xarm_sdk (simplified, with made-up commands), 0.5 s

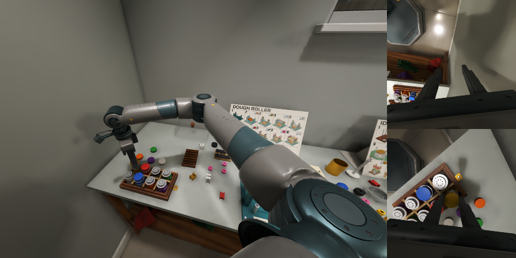R 640 -61 98, 0 0 -100, 100 -9 0, 40. L 435 407 269, 23 -13 -96, 50 87 0, 58. Base. Head -36 36. Camera 126 -49 610, 65 -48 -59, -59 -81 0
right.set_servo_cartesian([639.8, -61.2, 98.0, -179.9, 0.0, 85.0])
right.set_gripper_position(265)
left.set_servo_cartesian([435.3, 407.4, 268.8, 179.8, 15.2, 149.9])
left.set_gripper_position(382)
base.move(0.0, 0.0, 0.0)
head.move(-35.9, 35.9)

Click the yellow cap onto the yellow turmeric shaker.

right.set_servo_cartesian([641.1, -61.8, 75.9, -180.0, 0.0, 85.0])
right.set_gripper_position(197)
left.set_servo_cartesian([435.5, 407.5, 268.7, 179.8, 15.2, 149.9])
base.move(0.0, 0.1, 0.0)
head.move(-35.8, 35.9)
